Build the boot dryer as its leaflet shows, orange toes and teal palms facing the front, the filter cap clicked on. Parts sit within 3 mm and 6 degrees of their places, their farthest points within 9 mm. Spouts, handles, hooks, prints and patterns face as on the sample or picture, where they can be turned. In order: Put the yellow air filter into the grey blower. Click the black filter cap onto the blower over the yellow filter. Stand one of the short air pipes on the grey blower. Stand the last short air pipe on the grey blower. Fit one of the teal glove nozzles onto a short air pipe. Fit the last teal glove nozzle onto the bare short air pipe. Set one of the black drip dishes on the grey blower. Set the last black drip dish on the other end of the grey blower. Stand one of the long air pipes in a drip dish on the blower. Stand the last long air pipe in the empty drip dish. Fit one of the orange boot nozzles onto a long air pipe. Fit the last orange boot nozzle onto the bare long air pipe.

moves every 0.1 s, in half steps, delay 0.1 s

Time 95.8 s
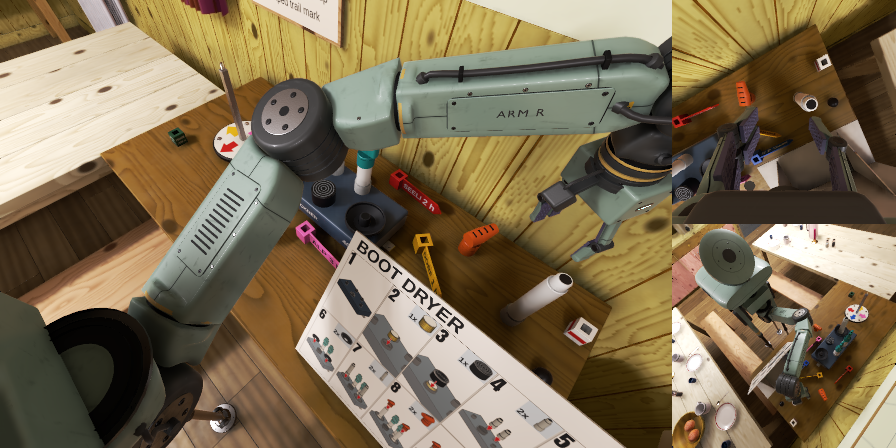C556 R587597309519598506527501404065e491565324

R527532466e521540503
R512516486499502496500
hold
hold
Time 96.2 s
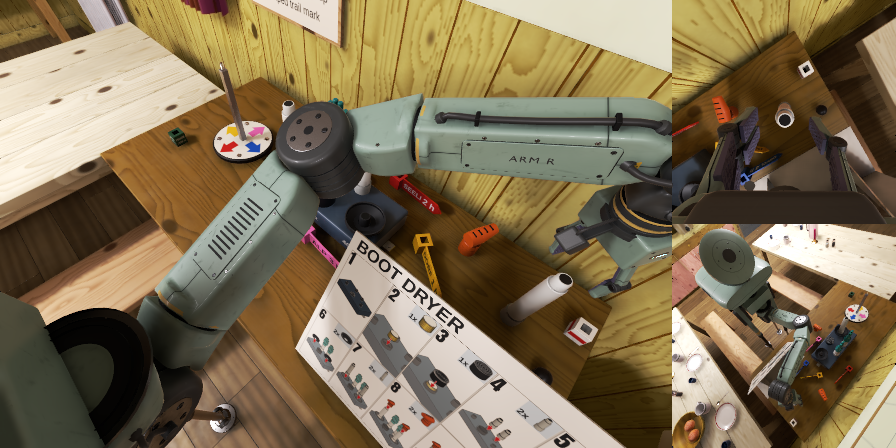C556 R593604300524597505521500402065e496571324

hold
R500500500
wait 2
R500516500
R500536500502502500500
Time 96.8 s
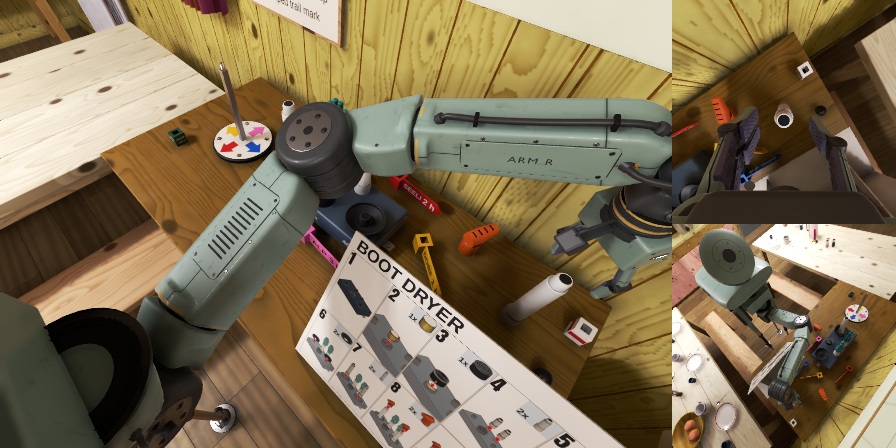C556 R593605300524597505521500402065e496572324

R500558500
R500568500
R500572500e498530514
R500566500500500500494
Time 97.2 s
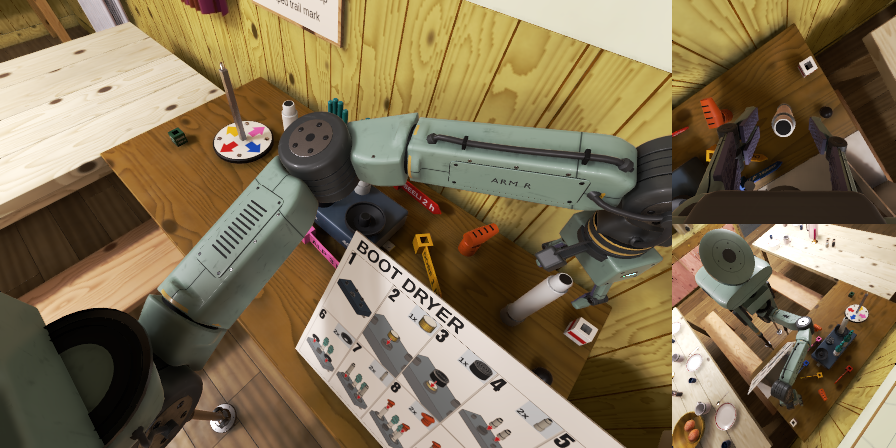C556 R593616300524597505520500402065e496577327

R500548500
R500530500
hold
hold
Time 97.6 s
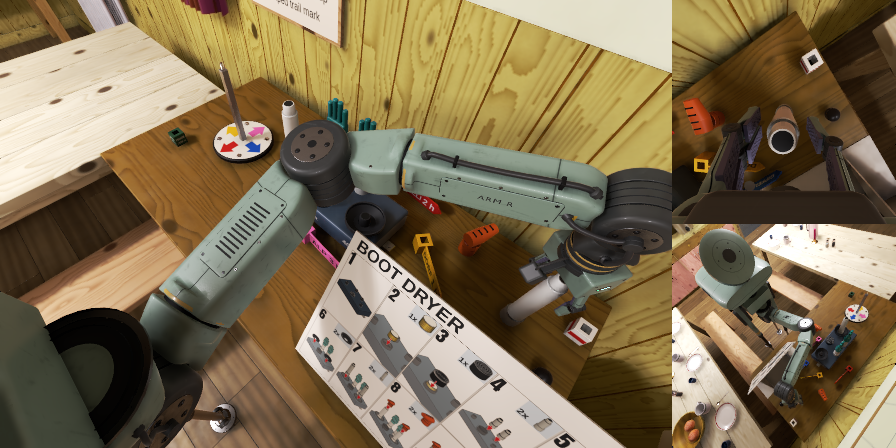C556 R593625300524597506520501402059e495581329

hold
R500500500500500500463
hold
hold
hold
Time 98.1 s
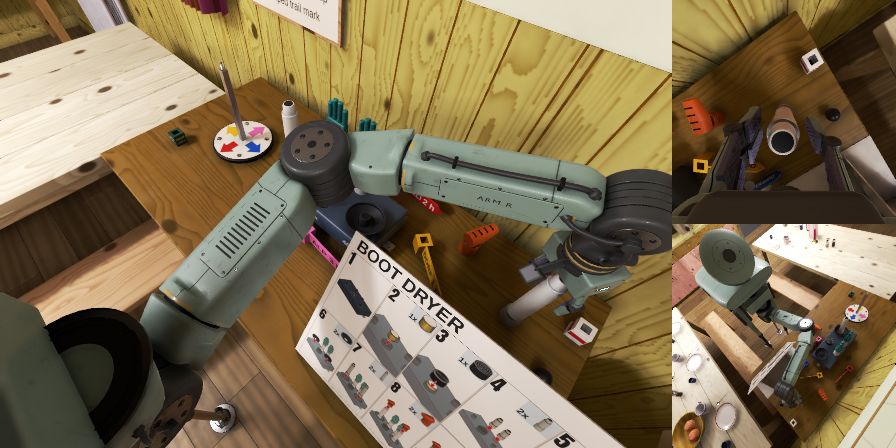C556 R593625300524597506520501402054e495582329

hold
hold
hold
hold
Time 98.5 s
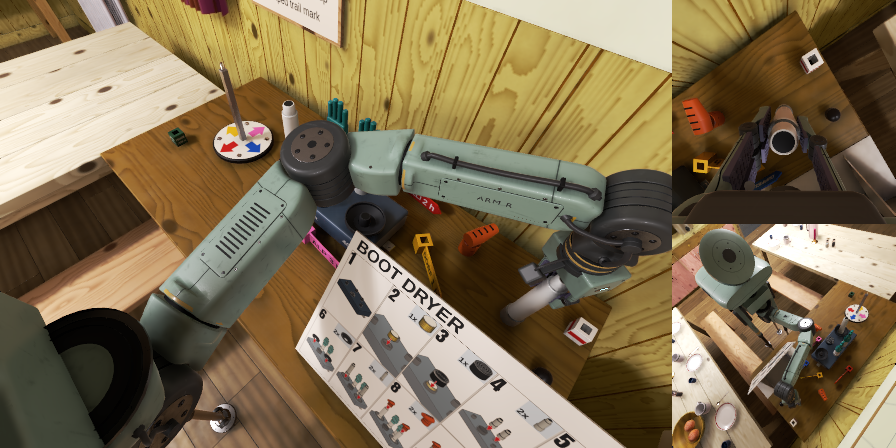C556 R593625300524597506520501402032e495582329

hold
hold
R491484507
R476466516
R448450532e451472524
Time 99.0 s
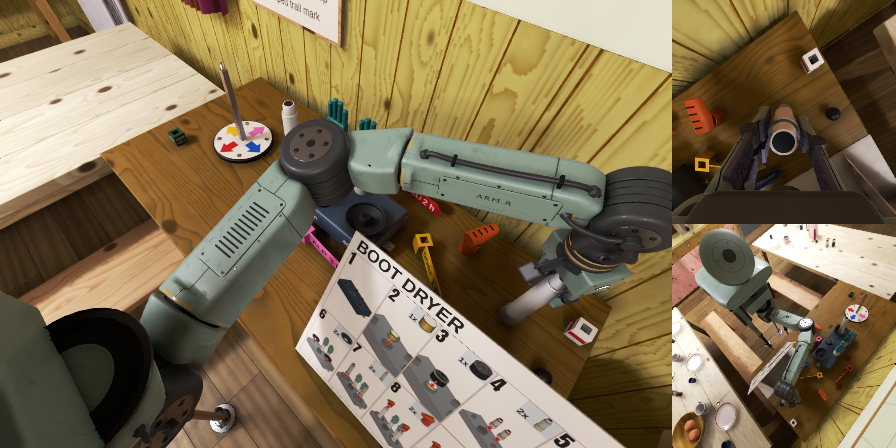C556 R592624301524597506520501402032e495581329

R424446548e429472535
R410444560e415476539
R404446563498500502500e409482538
R401448566e404486535
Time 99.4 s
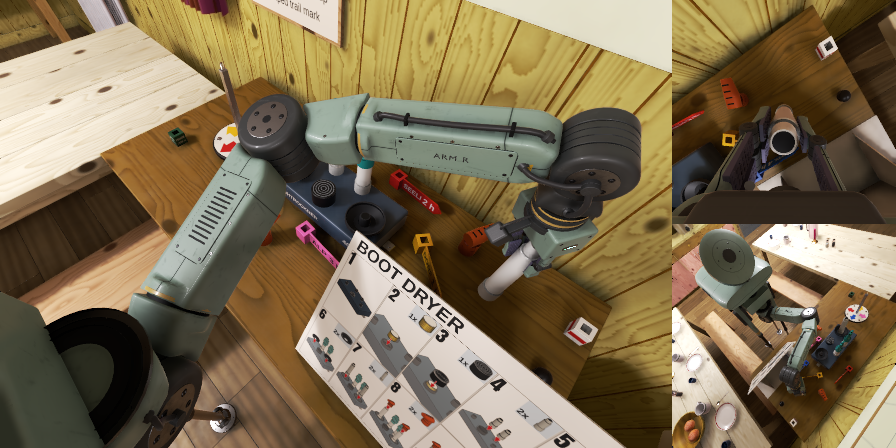C556 R577613311525597506520501402032e481576335

R397450568498498502500e401488529
R395454569e400492523
R395456569e400496519
R397462568e405502515
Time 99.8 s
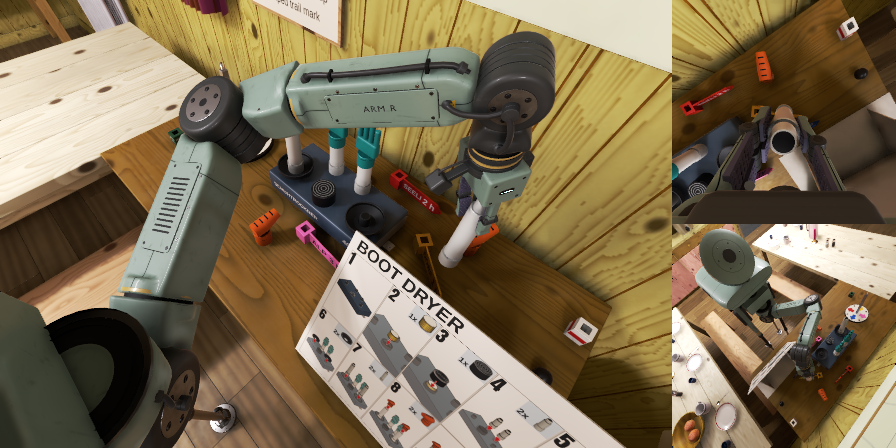C556 R556603325525597505521500402032e461574342

R394466571e400504509
R393476569e402510505
R395484567e405516502
R402500562e411524499
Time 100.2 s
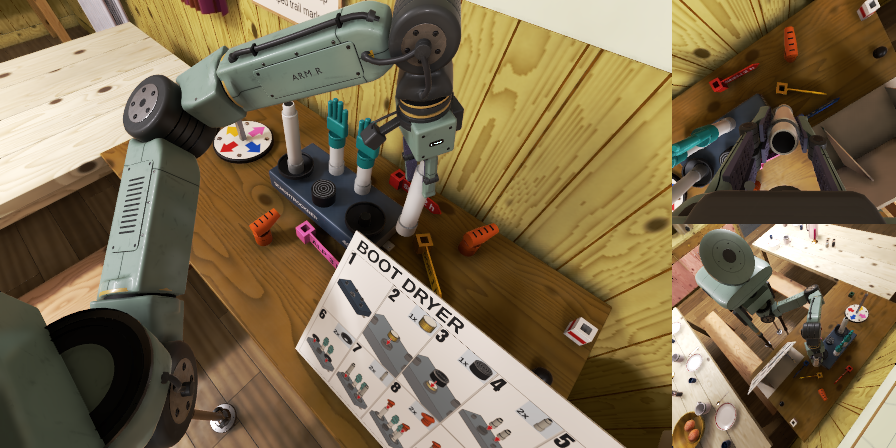C556 R535596339525597505521500402032e440575344

R411514554e412516491
R439522538e431498486
R463520522e454496489
R483512509e481498495
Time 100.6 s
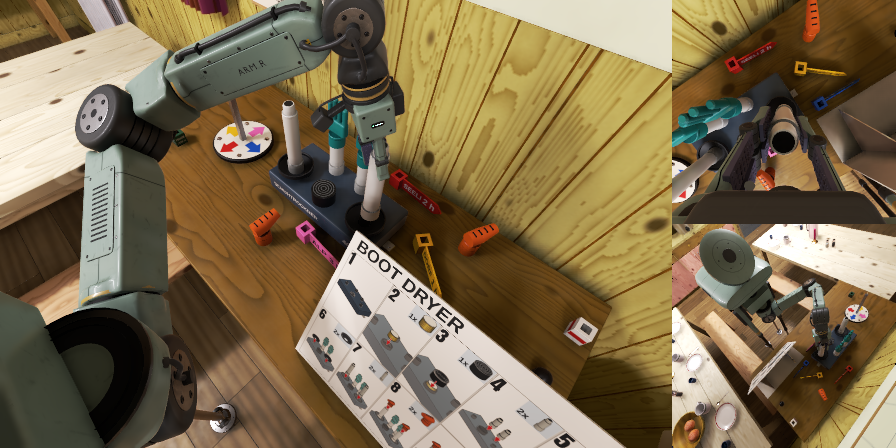C556 R519599348525597505521500402032e423578343

hold
hold
hold
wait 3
R502510502502500500500
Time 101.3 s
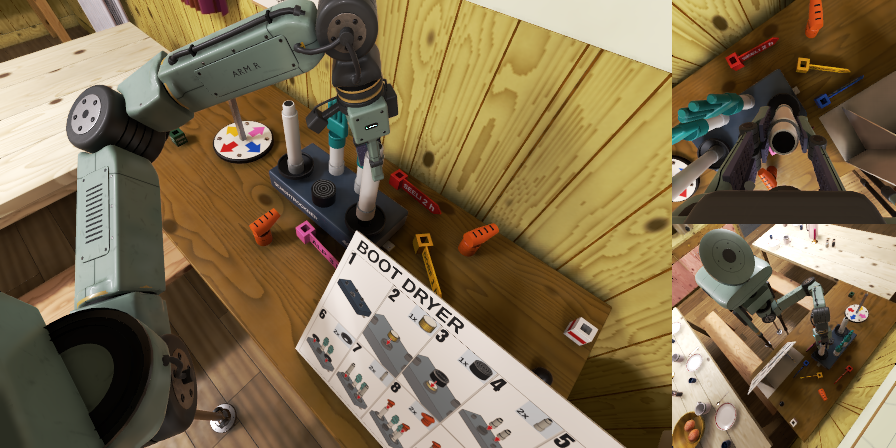C556 R518600349524597505521500402032e420578342

R505522503
R503526504
R502524502
R500522500
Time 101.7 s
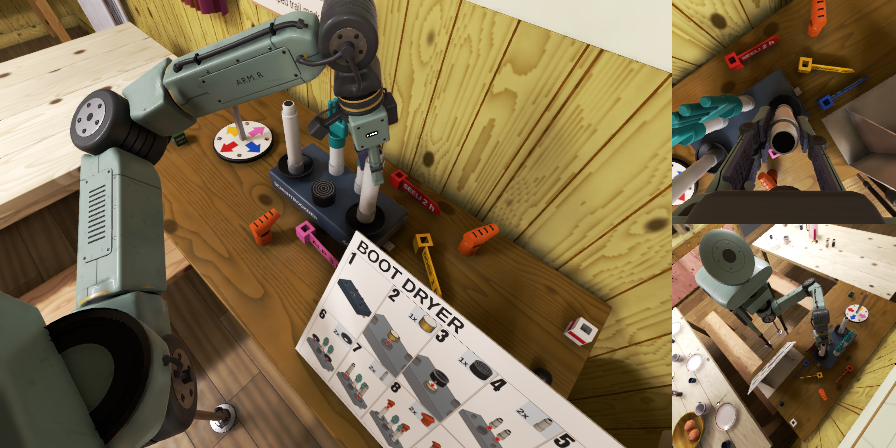C556 R518604350524597506521501402032e420580342

R500524500
R500528502
R500532502
R500532502
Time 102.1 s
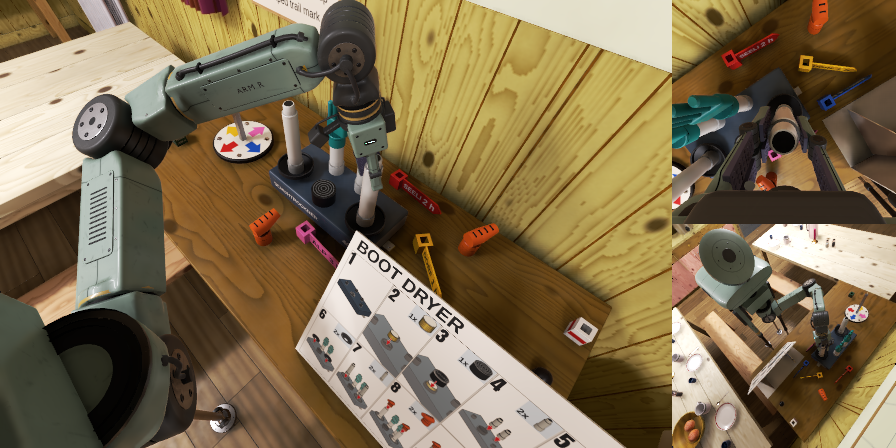C556 R518608349524597506521501402032e420582343

R500530500e490510500
R502524500
R502524502
hold
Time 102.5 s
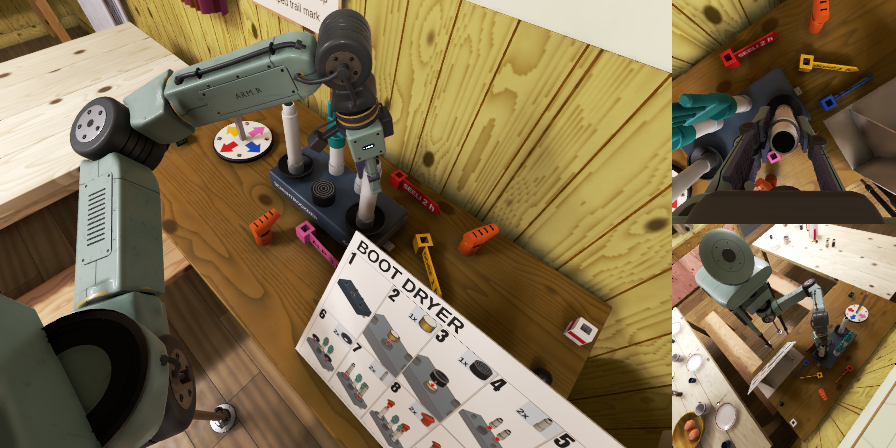C556 R518609349525597506521501402032e419583343

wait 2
R502512502
R502502502500500502520
R502500500
R502500500
hold
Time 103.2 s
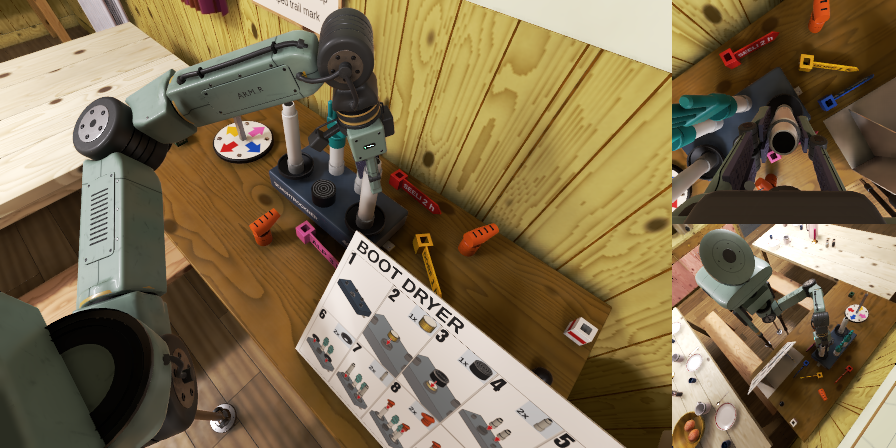C556 R518609350525597506521500402036e419583343

hold
hold
R500496500
R500476500
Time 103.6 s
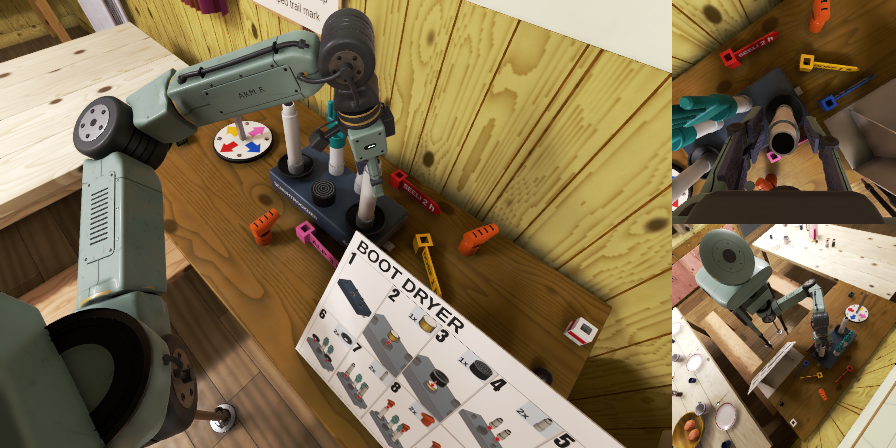C556 R518609350524597506521501402052e419583343

R500452500
R500426500e513458492
R502412500500500500518e519448489
R517416495e533450491
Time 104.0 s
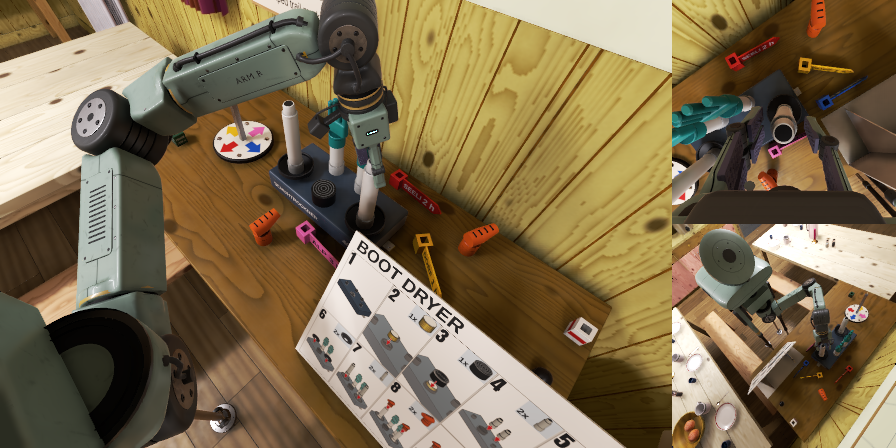C556 R518601350524597506521501402052e421578342

R541438490e550458494
R571474489e569470500
R595500487e587480503
R608524481498498502500e598492503
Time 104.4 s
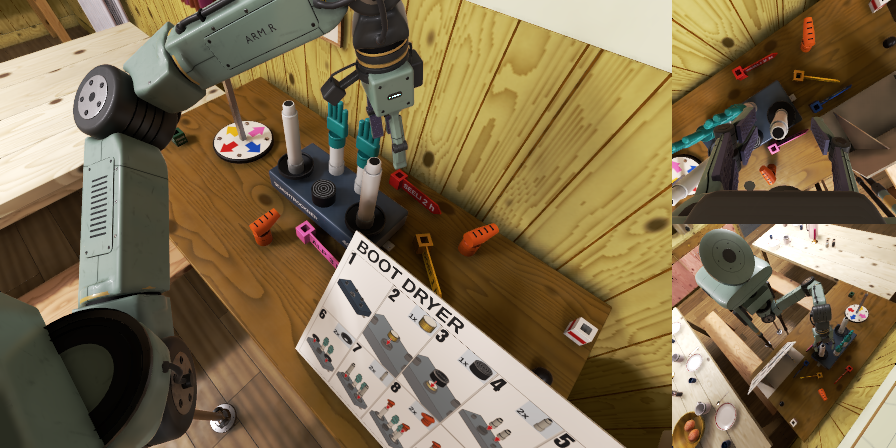C556 R526588348524597506521501402070e431569341

R611542475497496505500e604502502
R607560470497494507500e601508499
R600578468498494510500e600514495
R590588478496492517500
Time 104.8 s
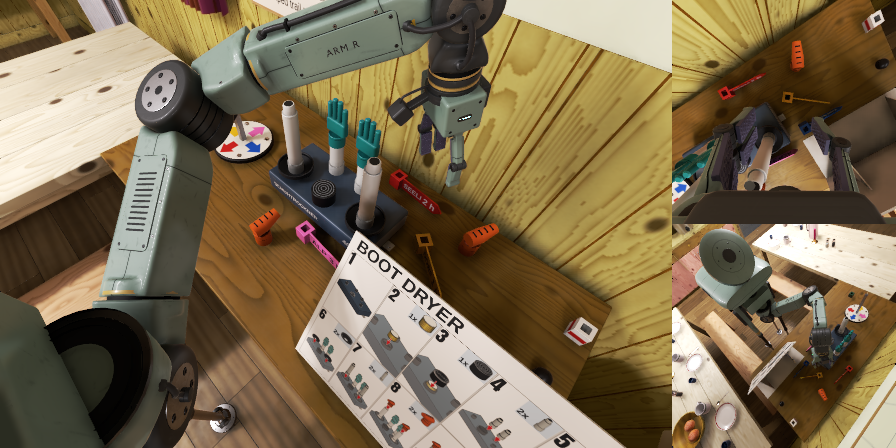C556 R551597342519598504524499403070e457569341

R585594489495490519500
R585600497493488523500
R580602504494488525500
R572594505496488525500e616540454
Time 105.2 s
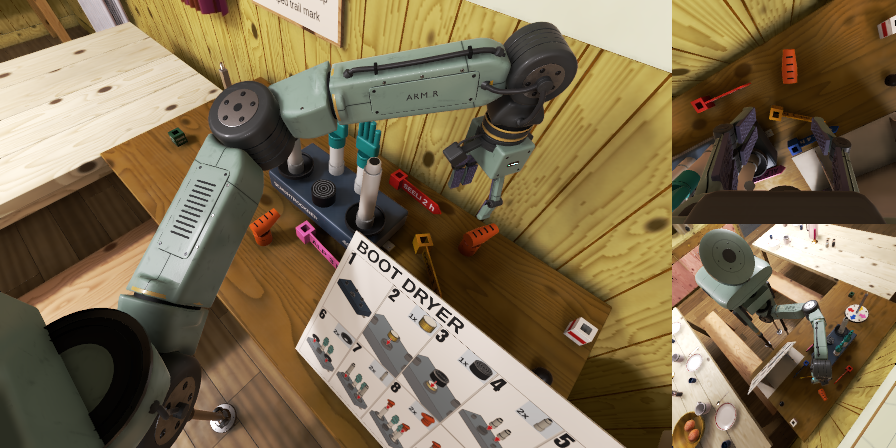C556 R568616340504600500531499405070e481577336

R562582507495490521500
R545558505498494512500
R527538506499496506500
R513518504
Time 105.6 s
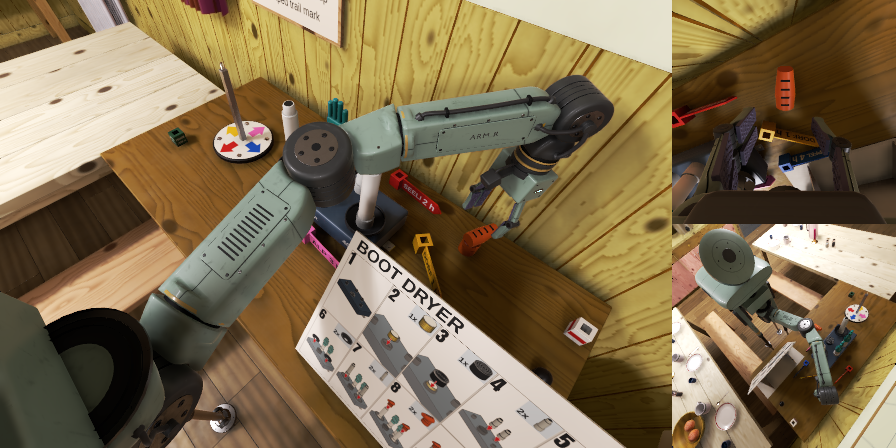C556 R580631341491599496536500407070e498584327

hold
hold
hold
hold
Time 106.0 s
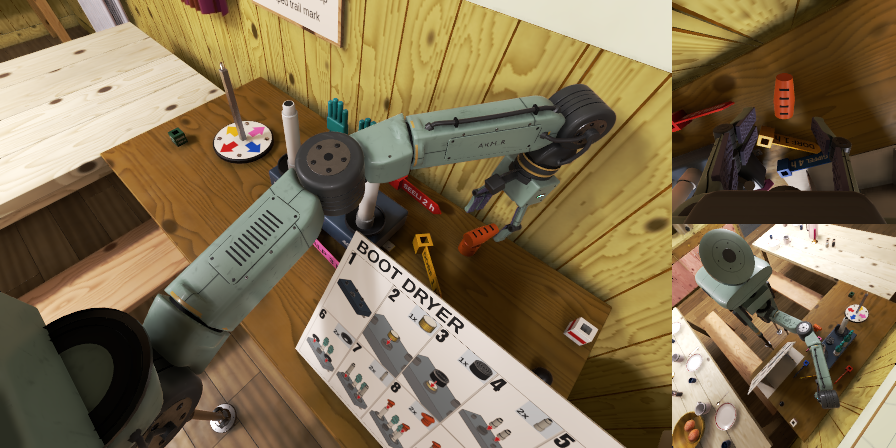C556 R581632342490599496537500407070e499584327

hold
hold
Re500490498
Re499474494
Re498464490
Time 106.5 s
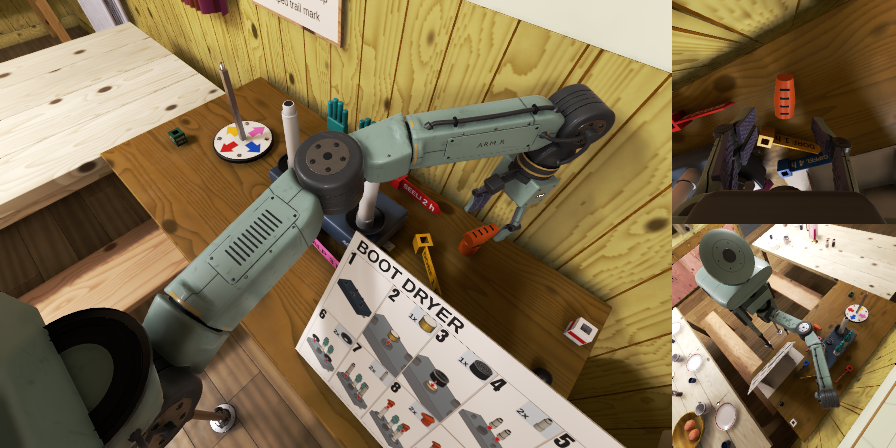C556 R581632342490599497537500407070e499582326

Re498462488
Re500462486
Re502464484
R500500500e503466481
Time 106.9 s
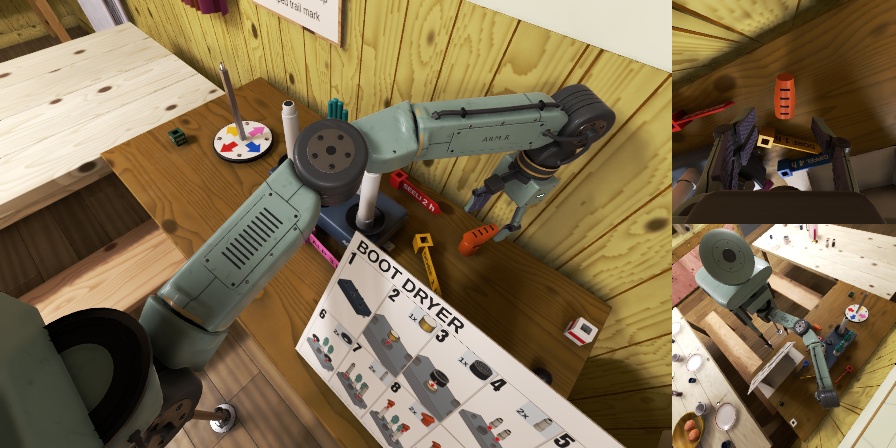C556 R581632342490599497537501407070e499576324

Re505470481
hold
hold
hold
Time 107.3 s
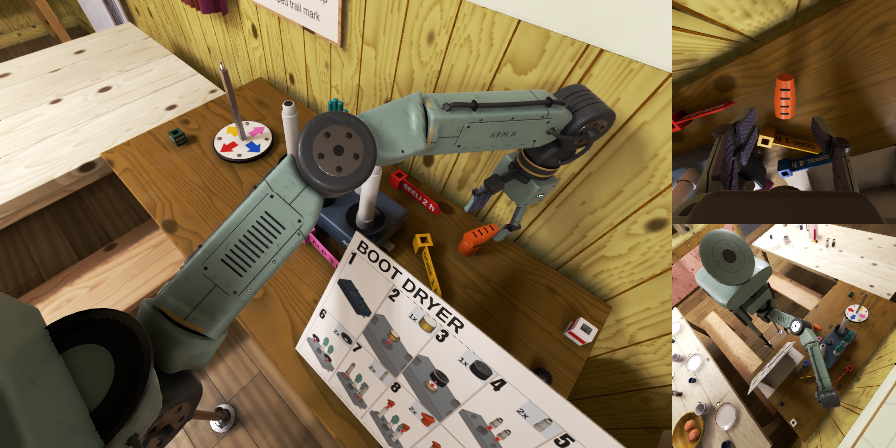C556 R581632342490599497537500407070e499571321

R500518500
R500538498
R500560498498502500500
R500570500
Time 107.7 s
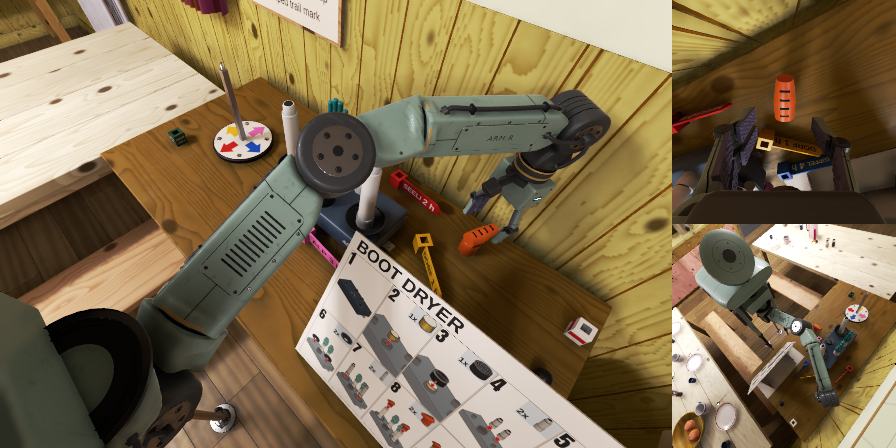C556 R581637341490599497537500407070e499574322

R500574500
R498568500500500500495
R500550500
R500530500
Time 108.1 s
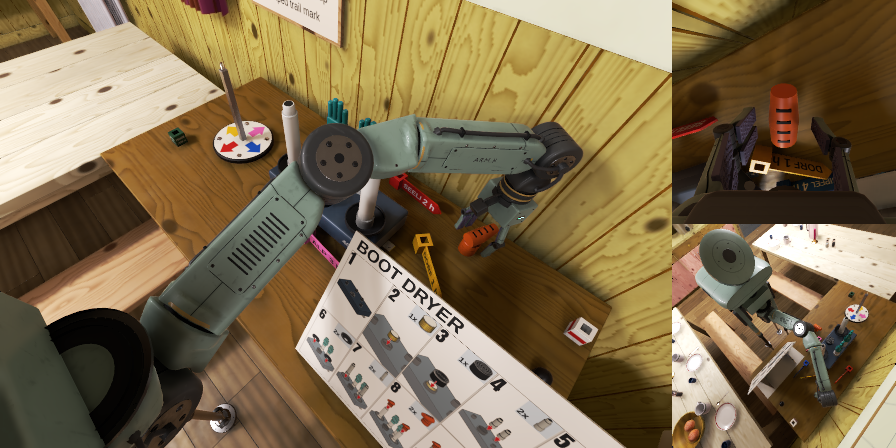C556 R580650341490599496536500407070e499579325

R500514500
R500504500
hold
R500500500500498500462
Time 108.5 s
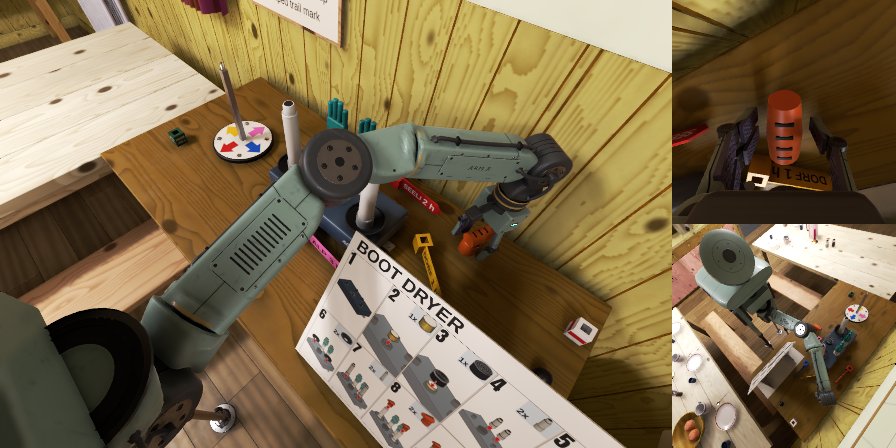C556 R580654341490599496536500407065e499581325

hold
R500498500500500500500
hold
hold
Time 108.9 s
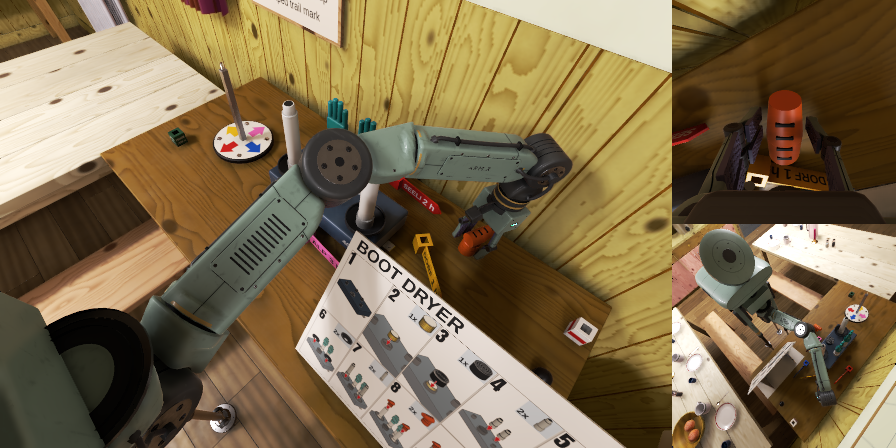C556 R580654341490599496536500407052e499581325

hold
hold
hold
hold
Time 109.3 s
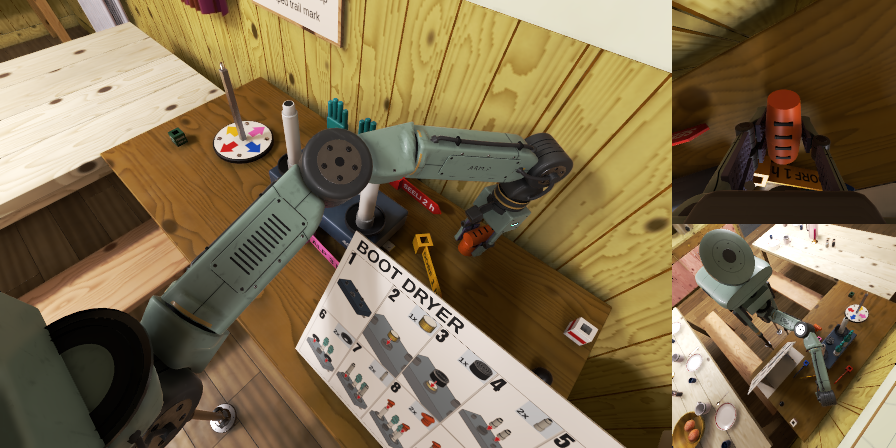C556 R580654341490599496536500407038e499581325

hold
R494482499500504500500
R483460496500514500500
R467434497500532500500
R451420497500550500500e447454522
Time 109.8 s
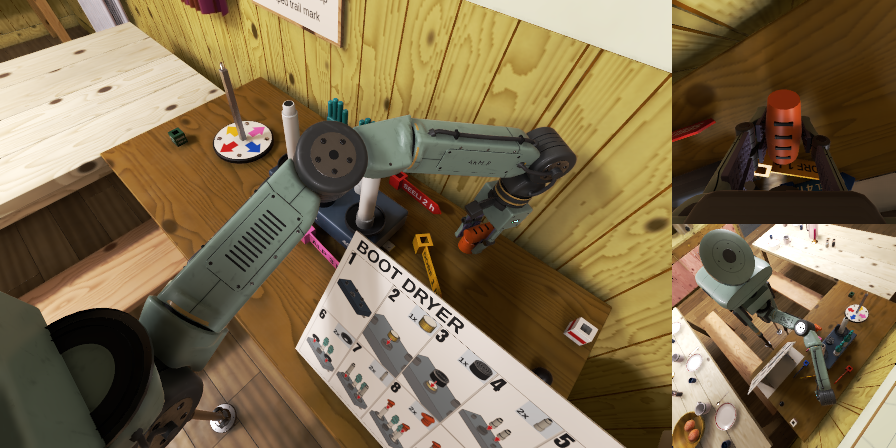C556 R577647341490599497526500404038e495576327

R447416500500562500500e439466527
R450420502500568502500e443480527
R454426503498570502500
R458432504498570502500e456488519
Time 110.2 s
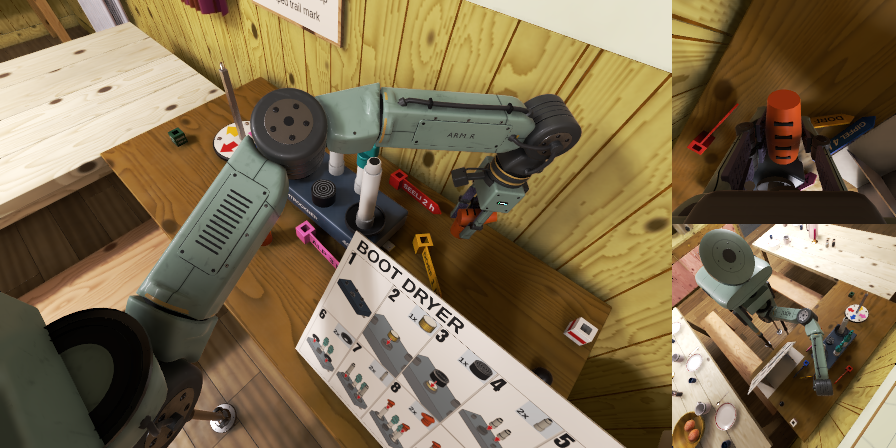C556 R567631341490599502481500402038e483570332

R458434506500570502500e456486515
R458438506500570502500
R461440508500570502500
R463440508498570500500e458478506
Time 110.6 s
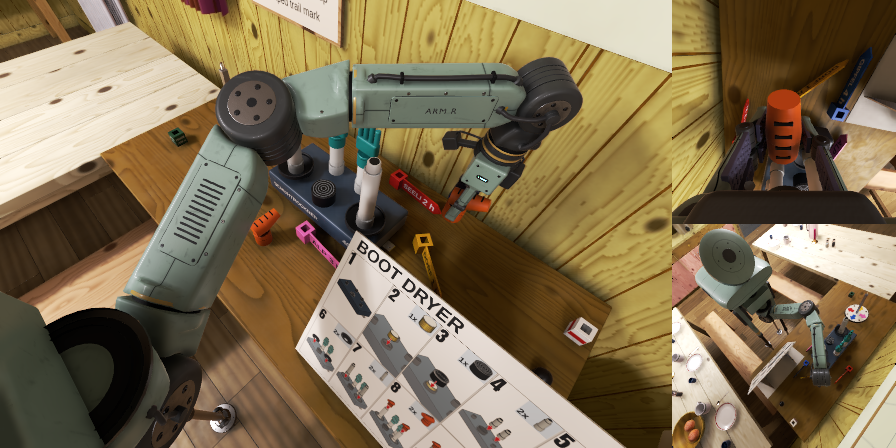C556 R560619342492599507441501420038e476568334

R465442507500570500500e458476504
R462442506500570502500e456478503
R461444508500570502500e456484505
R461444508498568502500e456488505
